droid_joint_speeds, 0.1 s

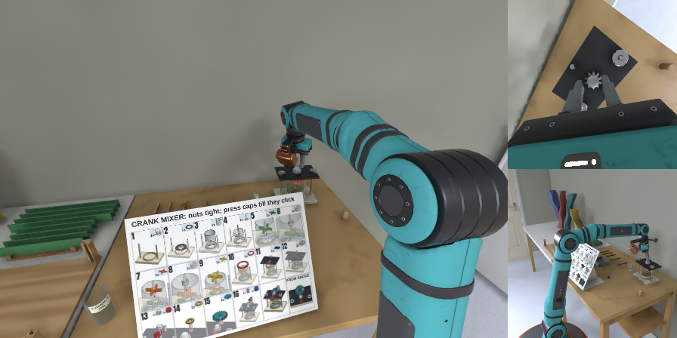R joints -14 9 88 -12 71 -133, 789 133 972, 24 -14 -96, -51 -86 0, 34. Base. Camera -66 252 1393, 88 6 -47, 7 -100 -1

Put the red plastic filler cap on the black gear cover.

[-0.20, -0.05, -0.05, 0.04, 0.20, 0.12, 0.70, 0.000, 0.000, 0.00]
